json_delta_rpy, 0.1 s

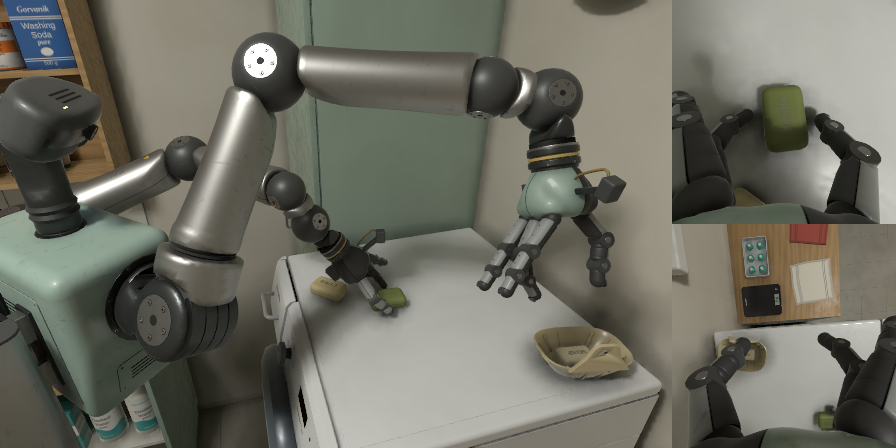R 324 -681 245, -30 -29 -91, -70 71 0, 79, tips 0 -49 145, 23 103 129, 0 48 147, -23 102 130. L 452 -370 26, 34 -54 -77, -85 -53 0, 72, tips 0 46 145, 23 -101 131, 0 -44 147, -23 -97 134. Camera -184 -647 550, 76 47 -45, 51 -86 -3

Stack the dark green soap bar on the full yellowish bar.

{"right": {"grip": 0.62}, "left": {"position": {"x": 0.1, "y": 0.5, "z": -0.1}, "grip": 0.54, "thumb": {"thumb_x": 0.0, "thumb_y": -2.9, "thumb_z": 0.0}, "middle": {"middle_x": 0.0, "middle_y": 2.7, "middle_z": 0.0}}}
